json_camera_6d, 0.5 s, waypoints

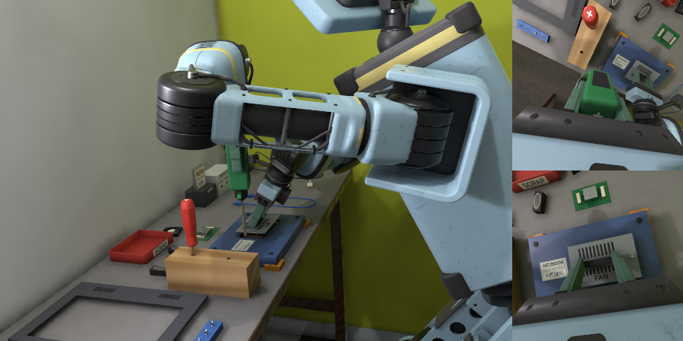R 3 124 1247, -39 82 42, 34 -30 89, 49. L -37 -16 1020, 9 96 26, 10 -27 96, 42. Base. Camera 520, -9 -96 -27
{"right": {"position": [0.003, 0.124, 1.247], "rotation": [-0.856, -0.491, 0.164, 0.342, -0.299, 0.891], "gripper": 0.049}, "left": {"position": [-0.037, -0.016, 1.020], "rotation": [-0.991, 0.057, 0.119, 0.099, -0.269, 0.958], "gripper": 0.042}, "base": [0.000, 0.000, 0.000]}

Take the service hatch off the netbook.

{"right": {"position": [0.078, 0.096, 1.264], "rotation": [-0.855, -0.492, 0.164, 0.343, -0.300, 0.890], "gripper": 0.039}, "left": {"position": [-0.037, -0.017, 1.019], "rotation": [-0.992, 0.057, 0.112, 0.093, -0.268, 0.959], "gripper": 0.032}, "base": [0.000, 0.000, 0.000]}
